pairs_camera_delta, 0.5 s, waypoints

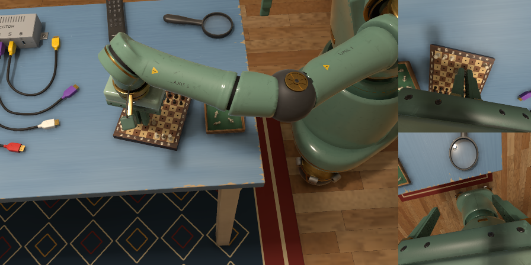R 147 -332 947, 2 46 89, -6 -88 46, 110. L -124 -31 880, 1 46 89, -97 -20 12, 5. Camera 1600, -2 -47 -88

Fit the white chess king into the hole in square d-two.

R: position x=+0 y=+0 z=+0 | L: position x=+0 y=+7 z=+14 rotation rx=+0.0 ry=+0.1 rz=-0.2 grip=-5
